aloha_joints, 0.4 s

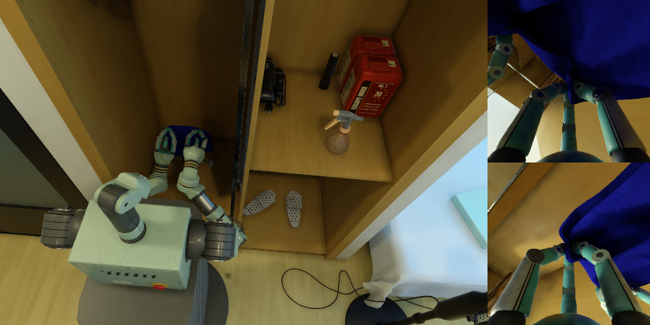R joints 19 10 -43 112 -34 -65 -38, 590 -72 912, 100 -3 7, 6 91 -42, 2, tips 0 -9 147, 9 6 149, -6 4 147. L joints 26 13 -53 75 38 68 -84, 592 57 907, 72 -15 67, 68 29 -67, 0, tips 0 9 148, 3 -6 147, -7 -3 148. Torso joints 302. Camera -264 -253 2003, 55 -2 -83, 6 -100 6
[0.456, 0.222, -0.931, 1.316, 0.666, 1.193, -1.459, 0.00, 0.000, 0.009, 0.148, 0.003, -0.006, 0.147, -0.007, -0.003, 0.148, 0.338, 0.172, -0.752, 1.956, -0.590, -1.140, -0.672, 0.02, 0.000, -0.009, 0.147, 0.009, 0.006, 0.149, -0.006, 0.004, 0.147, 0.302]

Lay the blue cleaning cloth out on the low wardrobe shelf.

[0.454, 0.231, -0.930, 1.339, 0.687, 1.167, -1.461, 0.32, 0.000, -0.023, 0.125, -0.030, 0.018, 0.112, 0.031, 0.018, 0.112, 0.331, 0.177, -0.758, 1.942, -0.659, -1.108, -0.626, 0.29, 0.000, 0.021, 0.125, -0.028, -0.017, 0.112, 0.027, -0.016, 0.114, 0.302]
